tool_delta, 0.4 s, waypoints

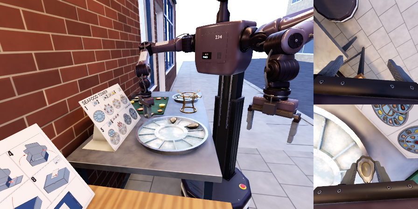R -80 400 968, 0 100 0, -55 0 83, 44. L 367 285 488, 0 100 0, 63 0 -77, 110. Base. Camera 482, -2 33 95, 100 5 0

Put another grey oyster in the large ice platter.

R589373500500500525494 L500501501500500500500 B500500500
